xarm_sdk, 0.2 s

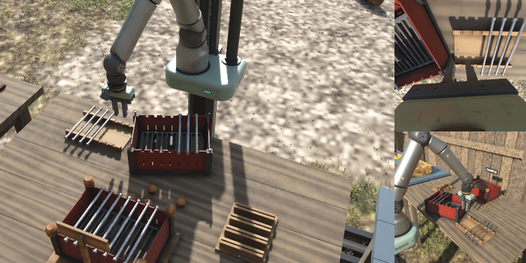R 479 -111 140, 0 0 -100, 12 -99 0, 24. Base. Camera 1508 586 1189, -69 -26 -68, -38 93 3
arm.set_servo_cartesian([478.6, -111.4, 139.6, -179.8, -0.1, 6.8])
arm.set_gripper_position(187)
base.move(0.0, 0.0, 0.0)

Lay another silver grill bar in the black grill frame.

arm.set_servo_cartesian([480.6, -159.2, 121.5, -180.2, -0.1, 3.8])
base.move(0.0, 0.2, 0.0)
